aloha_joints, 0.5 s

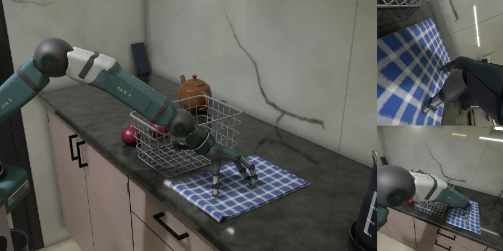R joints 81 41 85 8 -36, 164 -694 23, -32 -29 -90, 61 -79 4, 96, tips 15 -12 123, 21 106 124, 4 106 125. Torso joints 528. Camera -939 -776 674, 91 17 -39, 18 -98 -2
[1.411, 0.718, 1.488, 0.134, -0.636, 1.00, 0.015, -0.012, 0.123, 0.021, 0.106, 0.124, 0.004, 0.106, 0.125, 0.528]

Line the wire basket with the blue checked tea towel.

[1.412, 0.729, 1.489, 0.120, -0.636, 1.00, 0.015, -0.009, 0.123, 0.021, 0.103, 0.125, 0.004, 0.103, 0.125, 0.528]
